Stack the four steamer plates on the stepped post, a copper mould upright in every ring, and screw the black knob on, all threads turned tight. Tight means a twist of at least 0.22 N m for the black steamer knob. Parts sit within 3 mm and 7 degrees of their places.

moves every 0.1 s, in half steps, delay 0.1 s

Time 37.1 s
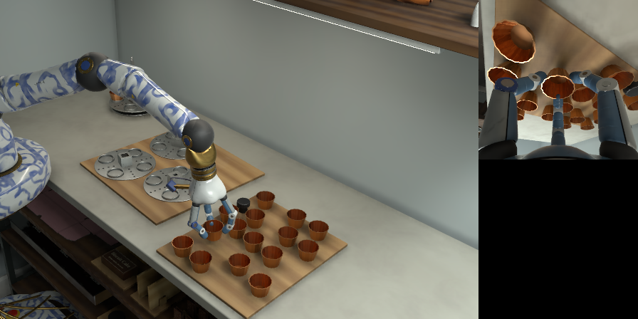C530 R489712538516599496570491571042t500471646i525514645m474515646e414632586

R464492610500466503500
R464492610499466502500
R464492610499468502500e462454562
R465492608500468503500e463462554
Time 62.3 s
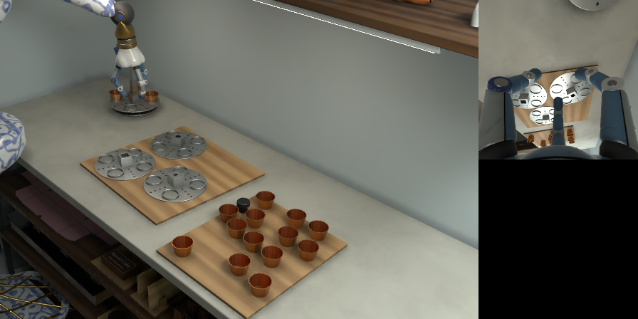C530 R423689681511599498599489507061t500461646i533519647m467519647e339602677

R557516398502510501500e563512471
R557516401502508501500
R556516402500508500500
R557516401500510500500
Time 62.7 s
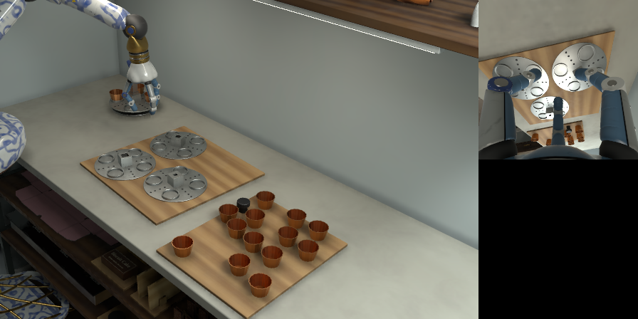C530 R435692660510599498599490501061t500461646i533519647m467519647e352604671

R557516401500510500500
R556520402503510500500e568530458
R553526410503508500500
R539534432501506498500
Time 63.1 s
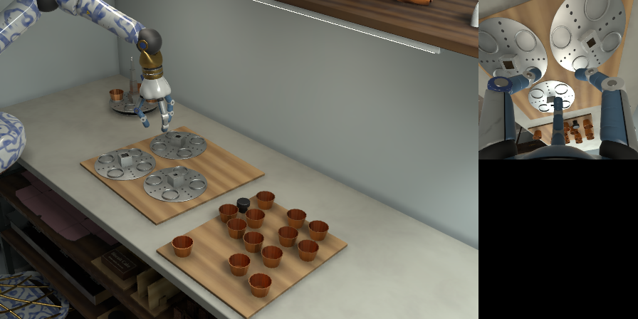C530 R447696639509600498599491493061t500461646i533519647m467519647e367609662

R523540462
R507532487498502499500
hold
hold
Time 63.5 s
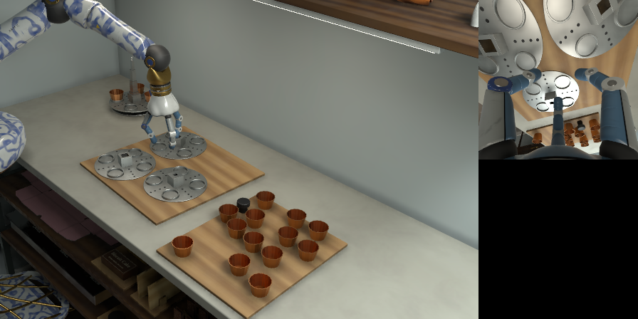C530 R452703630509600499599491490061t500461646i533519647m467519647e374615657

hold
R499500502
hold
hold
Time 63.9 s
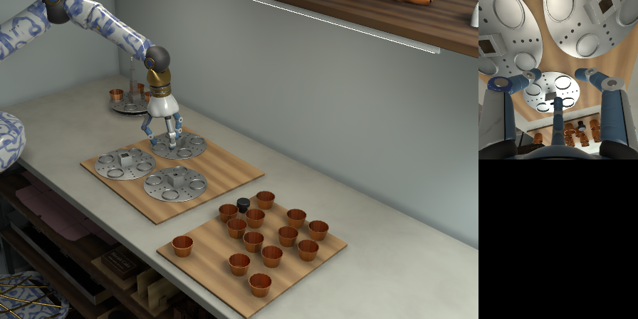C530 R452704630509600498599490490061t500461646i533519647m467519647e374615657

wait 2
B500498500
R500500500 B500493500
B500485500
B499477500
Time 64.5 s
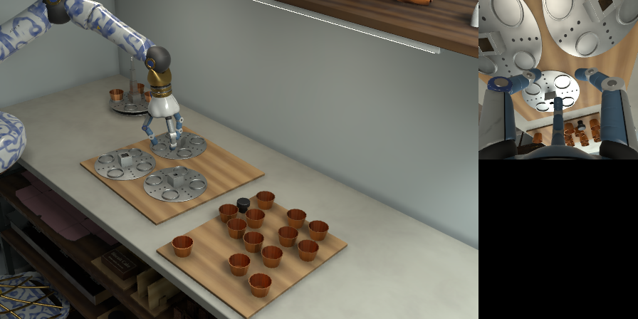C530 R453704629510600498599490490061t500461646i533519647m467519647e375615656

B499470500
R500500500 B499463500
B500456500
B499451500
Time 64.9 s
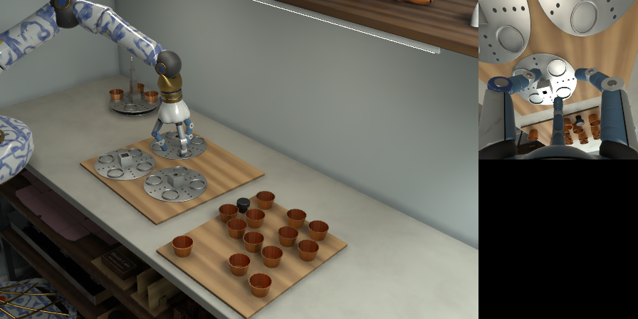C530 R463704619510600498599490490061t500461646i533519647m467519647e383615648

B499448500
B499445500
B499443500
B499443500
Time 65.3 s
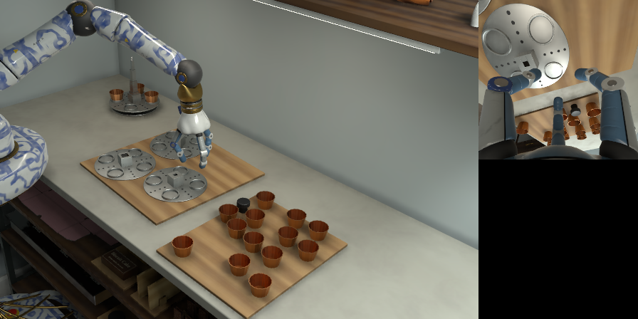C530 R478704603509600498599490490061t500461646i533519647m467519647e398615632

B499443500
B499446500
B499450500
B499454500
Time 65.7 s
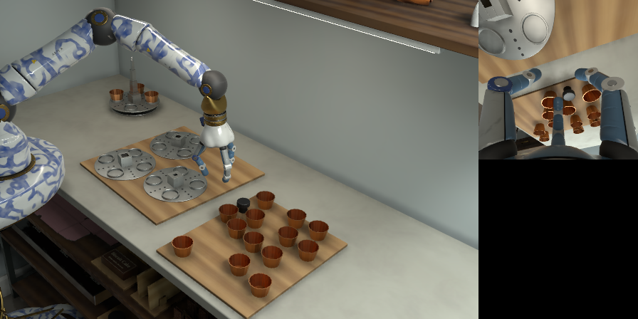C530 R494704586509600498599490490061t500461646i533519647m467519647e414615616

B499460500
B499466500
B500473500
B500480500
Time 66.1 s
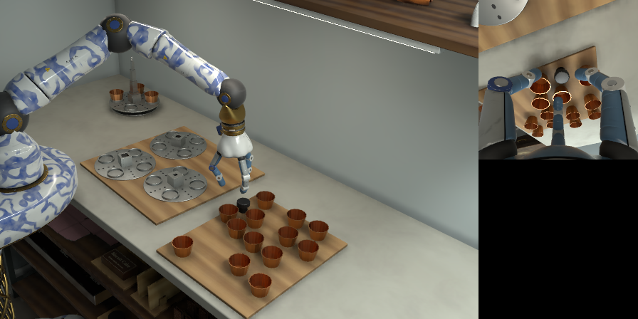C530 R505704575509600498599490490061t500461646i533519647m467519647e426615603

B500489500
hold
hold
hold
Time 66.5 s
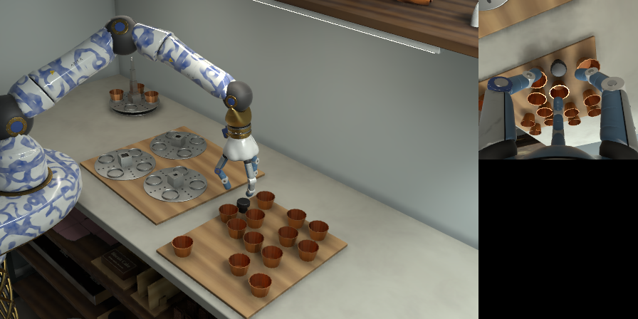C530 R508704572509600498599490490061t500461646i533519647m467519647e430615599

hold
hold
hold
R506494482
R513490458500502500500
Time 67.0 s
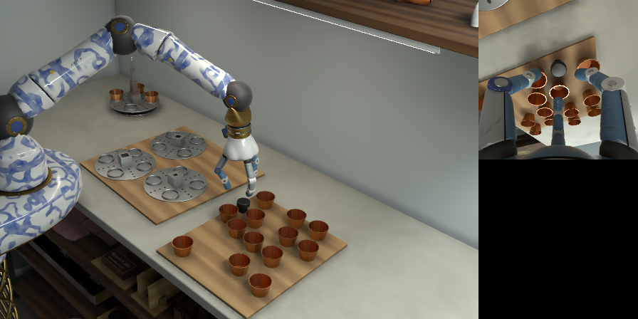C530 R508704572509600498599490490061t500461646i533519647m467519647e430615599

R524496429502504501500
R532506405502506501500
R536512393502506501500
R538512389501506498500e548538426
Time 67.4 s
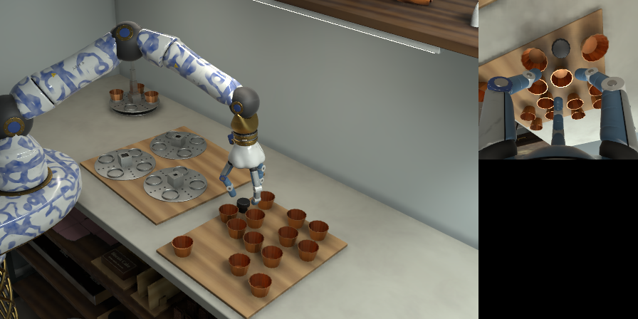C530 R511703561509600498599491488061t500461646i533519647m467519647e436617591

R538512389501506498500
R538512389501506498500
R535512394501506498500
R533512400501506498500
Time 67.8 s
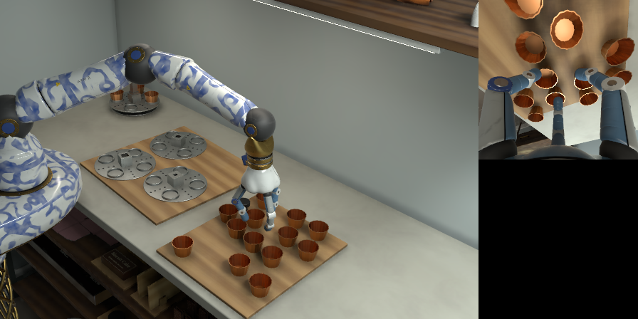C530 R520706536508600499598492483061t500461646i533519647m467519647e445626574

R524516429
R516520455
R508514481
R504504495
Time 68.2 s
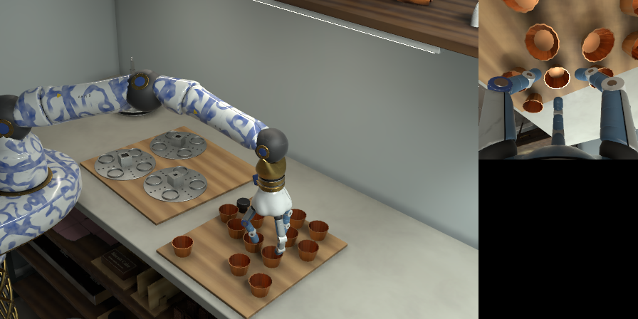C530 R525709520508600499598492481061t500461646i533519647m467519647e449634558

R500500500500502500500
hold
hold
hold
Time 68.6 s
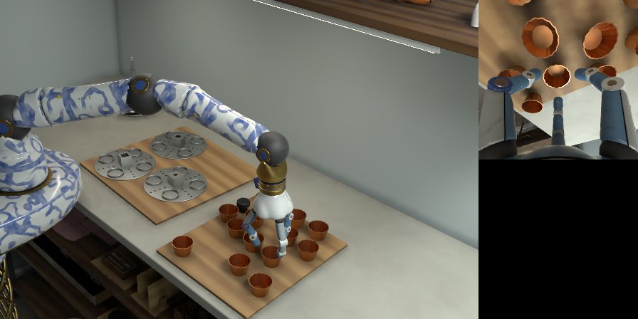C530 R525710519508600499598492480061t500461646i533519647m467519647e449635557

hold
R500498500
R501498498
hold
hold
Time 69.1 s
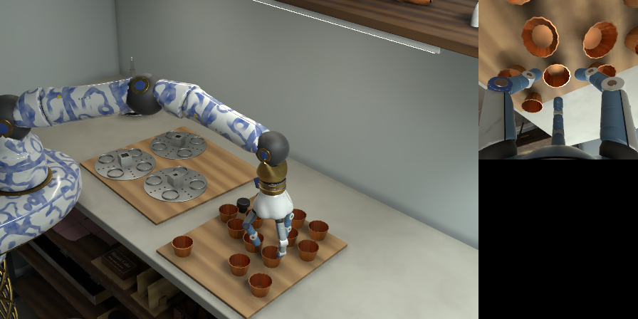C530 R526710519508600499598492480061t500461646i533519647m467519647e449635557

hold
R499516502
R499534502
R500540500
R498532499
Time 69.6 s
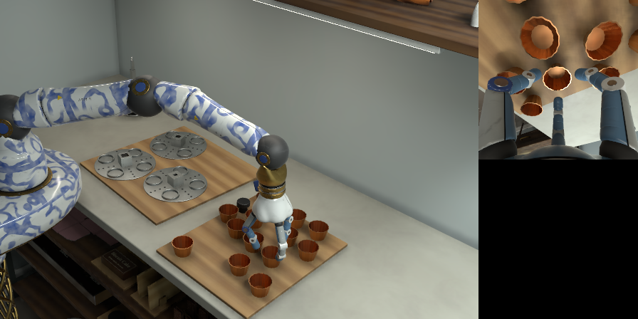C530 R525713519508600499598492480061t500461646i533519647m467519647e449637557

R498518499
hold
R500500500
hold
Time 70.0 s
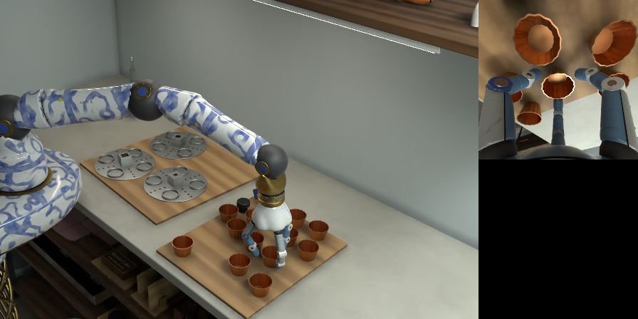C530 R525718519508600499598492480061t500461646i533519647m467519647e450639557

Rt500502500i497499500m503498500
Rt500508500i493496500m508496500
Rt500512500i490494500m511494500
Rt500512500i490494500m511494500
Rt500501500i498498499m503498499
Rt500504498i493496497m507495497
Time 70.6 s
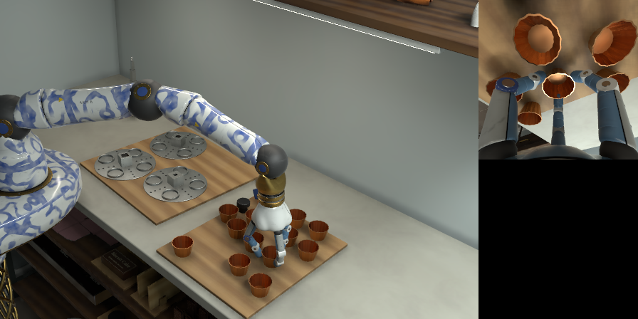C530 R525718519508600499598492480044t500470647i526515647m474515648e450639557

Rt500508496i488493494m512492494
Rt500511496i487493495m513492494
R500496500t500510496
R500476500
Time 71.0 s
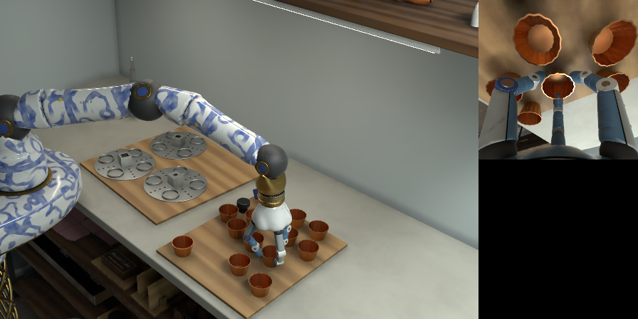C530 R525718519508600499598492480042t500470646i525514646m475514646e450639557

R498452503500498500500
R486434522500494500500e487454535
R473430547500488500500
R459452574500482500500
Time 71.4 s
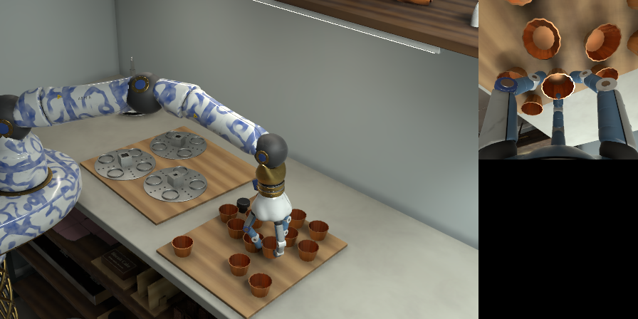C530 R524710520509600499598492482042t500470646i525514646m475514646e449633559

R448480588499478502500
R441498598499476502500
R440500600499476502500e455450583
R441500598500476503500e452458576
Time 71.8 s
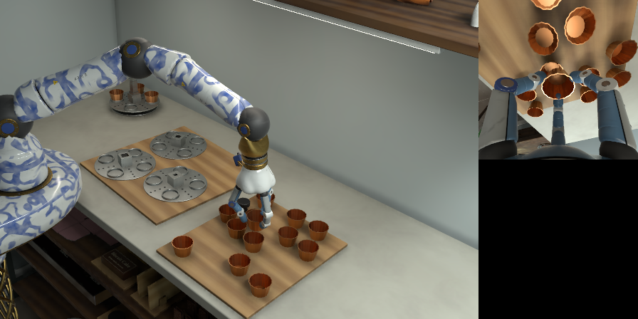C530 R516703535509600500599491494042t500470646i525514646m475514646e441619577

R443500599500476503500
R444500598500476503500
R441500598500476503500
R441500598499476502500
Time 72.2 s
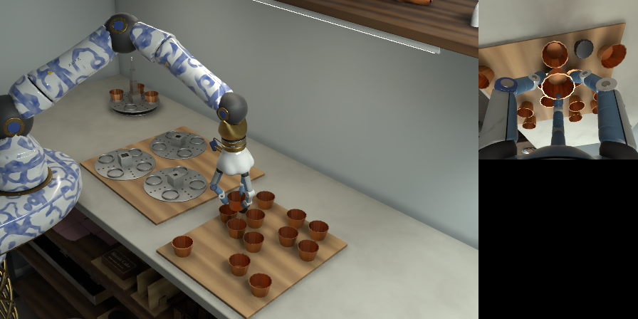C530 R503704558509600502599491513042t500470646i525514646m476514646e430609591

R443500599499474502500e442470549
R443500599502474501500e443476545
R444500598502476501500
R441500598500476503500
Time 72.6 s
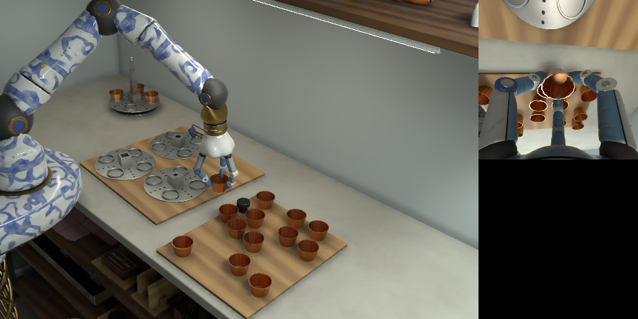C530 R492704576509600503595491529042t500470646i525514646m476514646e418603601

R442500597499476502500
R445500596500476500500
R443500599502476501500e446486530
R444500598502476501500
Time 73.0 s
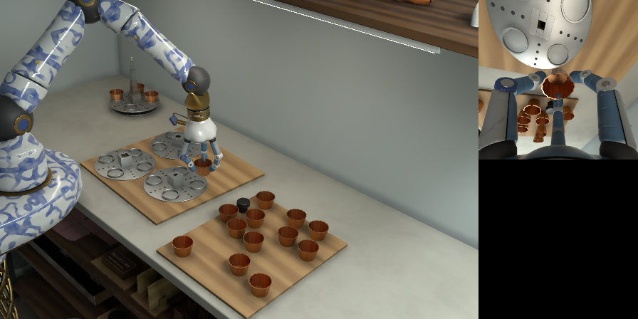C530 R479704599508600504588491547042t500470646i525514646m476514646e406598607

R445500596499476502500
R445500596499476502500m511492495
R444500598500476500500
R441500598502476501500e454502523
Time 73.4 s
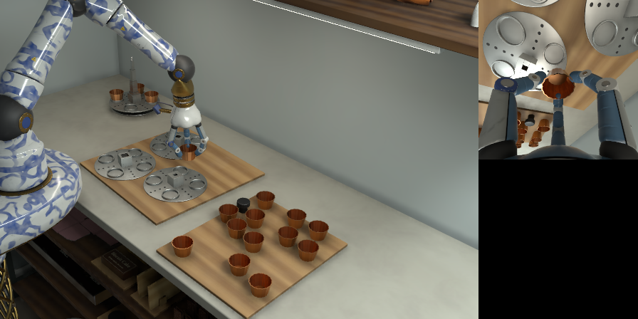C530 R469704617507600505580492560042t500470646i525514646m476514646e396596613

R442500597502476501500
R444500598502476501500
R445500596500476500500
R442500597500476500500
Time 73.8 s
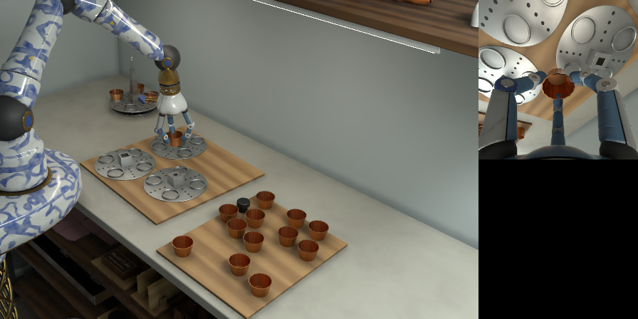C530 R455704640506600507567491574042t500470646i525514646m475514646e387597617

R444500598500476500500e465518524
R444500598502476501500e467522525
R444502598502476501500e471524526
R444500598502476501500
